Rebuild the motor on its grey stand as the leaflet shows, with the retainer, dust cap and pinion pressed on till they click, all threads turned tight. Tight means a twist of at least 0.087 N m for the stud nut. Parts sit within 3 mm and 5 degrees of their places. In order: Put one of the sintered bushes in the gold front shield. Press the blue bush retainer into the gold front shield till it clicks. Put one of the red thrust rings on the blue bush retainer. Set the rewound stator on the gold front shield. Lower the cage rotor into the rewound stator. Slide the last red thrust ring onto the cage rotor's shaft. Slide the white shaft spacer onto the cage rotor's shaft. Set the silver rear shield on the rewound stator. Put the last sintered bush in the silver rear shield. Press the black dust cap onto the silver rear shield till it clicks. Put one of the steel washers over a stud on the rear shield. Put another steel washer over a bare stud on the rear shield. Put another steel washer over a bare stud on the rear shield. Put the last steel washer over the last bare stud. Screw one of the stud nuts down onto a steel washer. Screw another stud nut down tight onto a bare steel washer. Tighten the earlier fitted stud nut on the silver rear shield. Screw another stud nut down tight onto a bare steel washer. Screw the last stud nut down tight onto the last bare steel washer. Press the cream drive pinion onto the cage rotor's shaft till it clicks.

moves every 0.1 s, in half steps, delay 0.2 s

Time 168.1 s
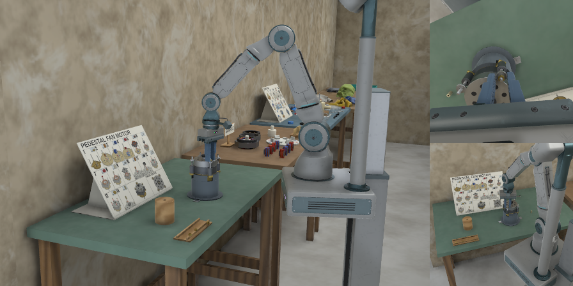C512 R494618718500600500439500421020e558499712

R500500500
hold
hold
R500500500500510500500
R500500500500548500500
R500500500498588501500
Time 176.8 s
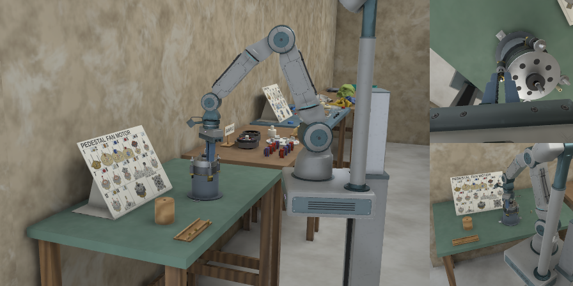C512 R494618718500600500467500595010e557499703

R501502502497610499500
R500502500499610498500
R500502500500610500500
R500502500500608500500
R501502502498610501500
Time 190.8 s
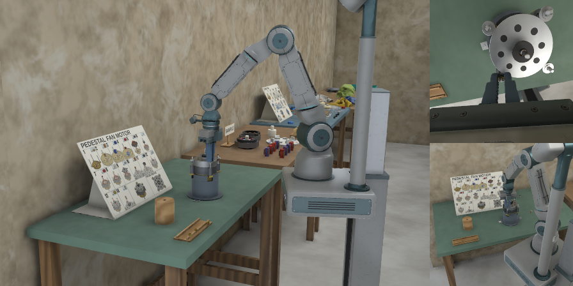C512 R494619718500600500566500575010e556500699

hold
hold
R500498500500500500509
hold
hold
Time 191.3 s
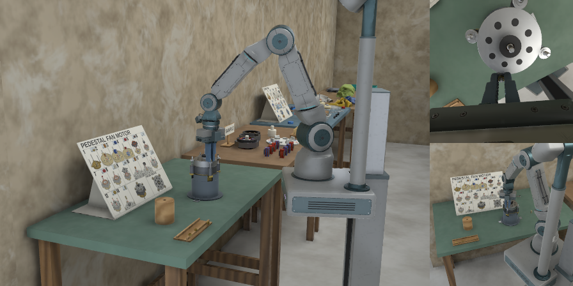C512 R494619718500600500578500563019e556500698

R500484500
R500460500
R497456472500494500500
R492472425500488500500
R487498389500482500500
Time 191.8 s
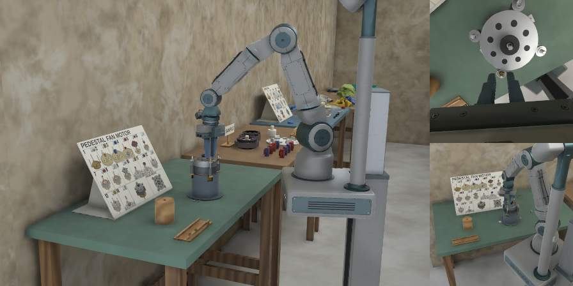C512 R494612716500600500577500564019e560498698

R484514373500480500500
R486526372500480500500
R485532370500482500500e474520445
R486536372498482501500e470524440
R486538372498480501500
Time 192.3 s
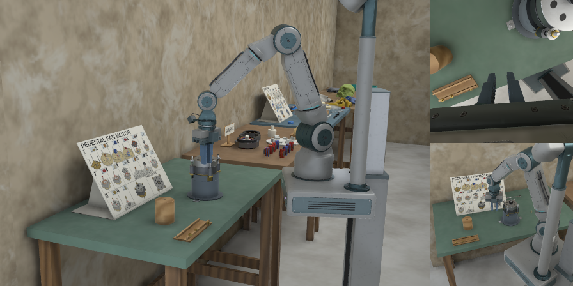C512 R490616684500600500565500576019e557501688

R486540374500480500500
R487544376500480500500
R488550378498480501500
R486554380498482501500
R486560387498484501500
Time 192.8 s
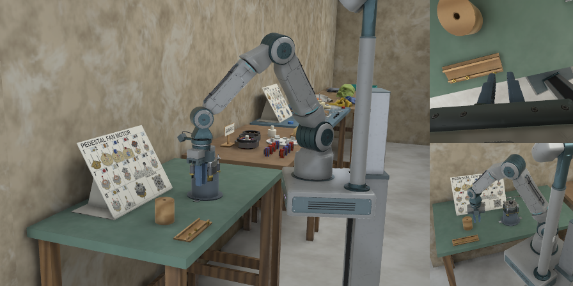C512 R486627651500600501550499587019e548510671

R488568397498484501500
R492568423498488501500
R493560454500492500500
R497540478
R498518492
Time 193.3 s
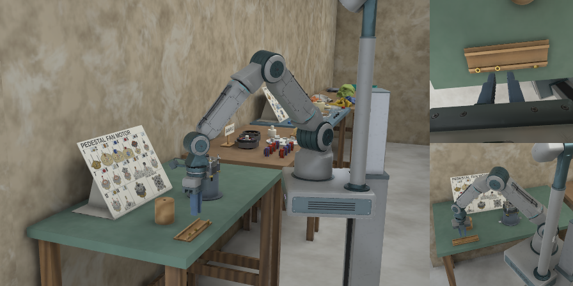C512 R483644628501600501539499592019e539524657

hold
hold
hold
R501502502
R501518504498498501500
R502534506498496501500
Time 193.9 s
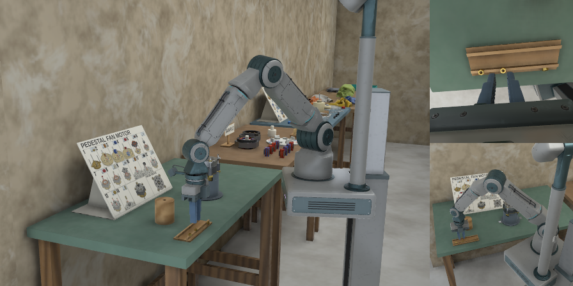C512 R483646627501600500539499592019e538526656

R502538506
R501532502
R500520500
hold
R500500500501500502500
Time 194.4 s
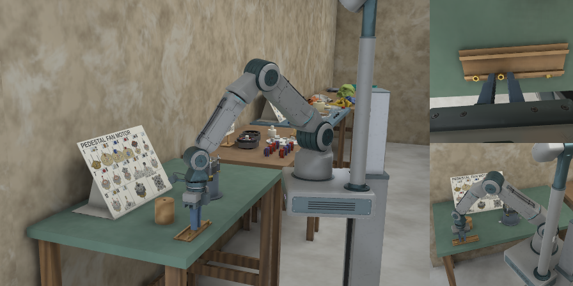C512 R483654628500600500537500593019e535530655

hold
hold
R500500500500500500490
hold
hold
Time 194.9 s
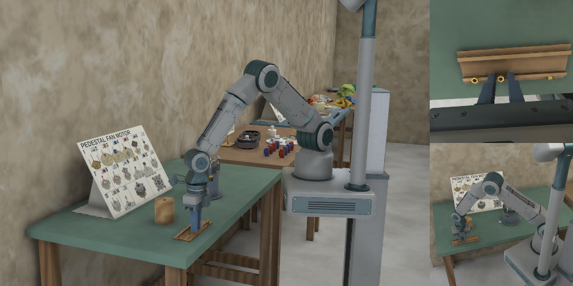C512 R483654628500600500537500593019e535530654

hold
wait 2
R500486500
R501470502500498500500
R501444516500490500500
R501426535500478500500
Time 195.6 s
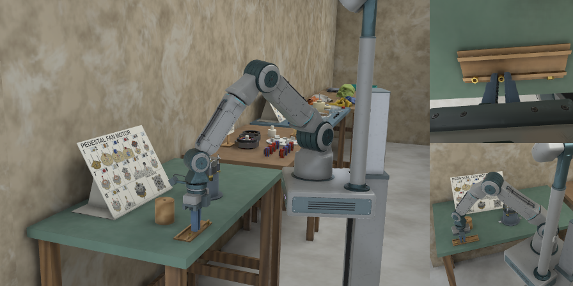C512 R483653628500600500537500593010e536528655

R498416564500460500500
R499418587502446499500
R499424601502436499500
R499430606502430499500
R498436610502428499500
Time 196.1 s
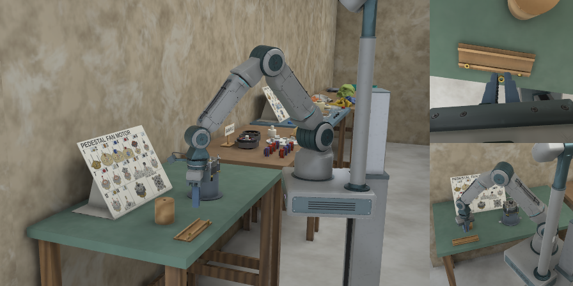C512 R483633643500600500505500600010e542513672

R499442614502428499500
R500446616502426499500
R500450618502424499500
R500454618502422499500
R500456618502422499500
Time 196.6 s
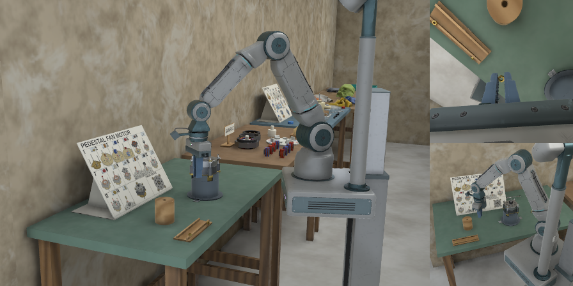C512 R483617672499600500442500581010e550503694

R499460620502420499500
R500464622502420499500
R500468624502420499500
R500472624502418499500
R498480625502416499500
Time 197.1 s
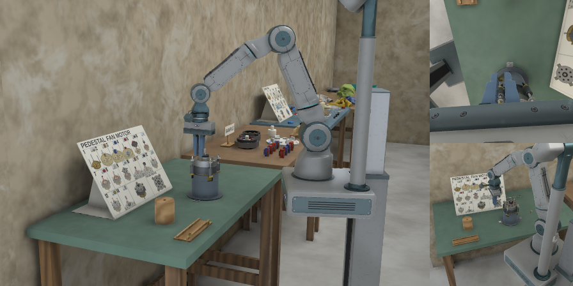C512 R484606704500600500403500522010e558499707

R498488625502418499500
R499504620502422499500
R499518608502430499500
R501534573502450499500e478514528
R498540540501470502500
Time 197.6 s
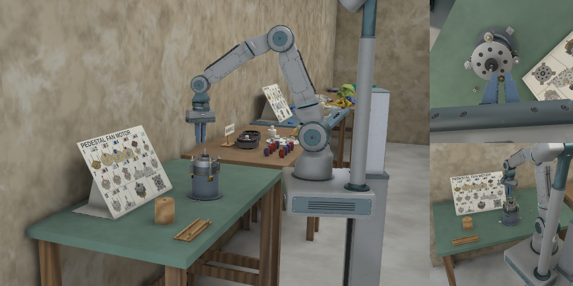C512 R484604736500600500412500452010e557501719

R501530515
hold
R500500500502500499500
hold
hold
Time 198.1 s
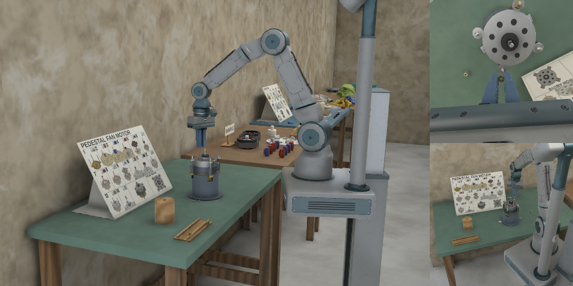C512 R484610744500600500423500436010e554502722

R500512500
R499524498
R497526499
R497520499
R500518500
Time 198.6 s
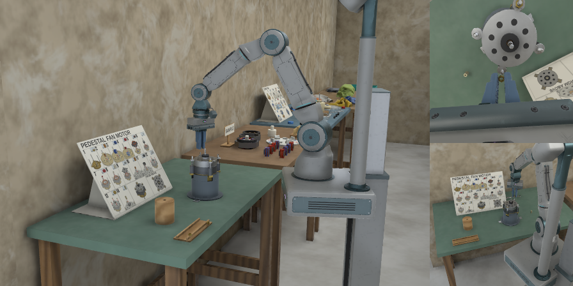C512 R484613743500600500423500436010e552503722

R500518500
R500514500
R500510500
hold
hold
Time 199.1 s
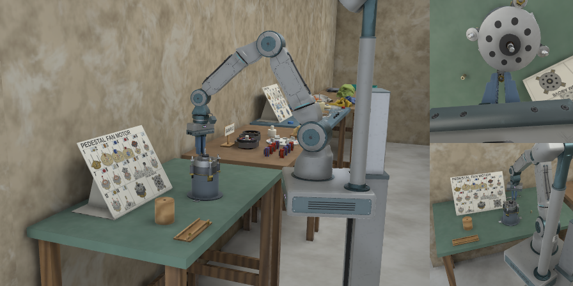C512 R484618743500600500423500436010e550505723

R500502500500520500500
R500502500498558501500
R500504500498586501500
R500504500498596501500
R500504500500596500500
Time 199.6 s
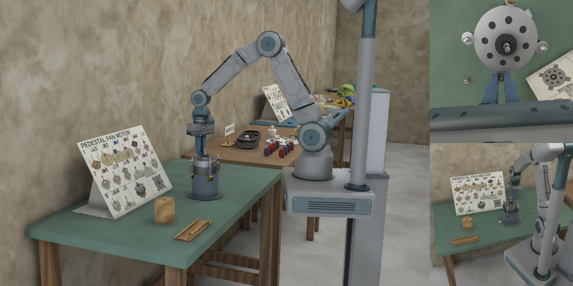C512 R484618743500600500409500458010e549504721

R498502501500596500500
R498502501500598500500
R498504501498598501500
R498504501498598501500
R498502501498596501500
